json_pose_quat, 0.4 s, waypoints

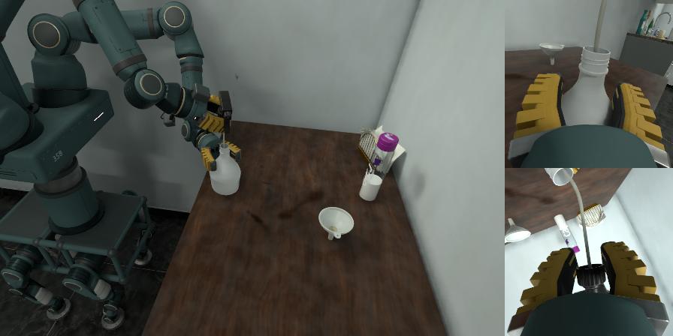R 623 -51 250, 75 44 -50, -31 89 32, 30. L 622 -35 100, 66 -75 5, -75 -66 -1, 56. Camera 774 -708 642, -8 77 -64, 99 14 4
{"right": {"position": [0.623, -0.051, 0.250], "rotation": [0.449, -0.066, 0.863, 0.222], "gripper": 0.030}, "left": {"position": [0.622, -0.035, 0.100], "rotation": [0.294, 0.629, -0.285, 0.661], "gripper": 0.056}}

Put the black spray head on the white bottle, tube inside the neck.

{"right": {"position": [0.622, -0.042, 0.212], "rotation": [0.448, -0.192, 0.851, 0.197], "gripper": 0.001}, "left": {"position": [0.622, -0.035, 0.093], "rotation": [0.294, 0.633, -0.285, 0.657], "gripper": 0.049}}
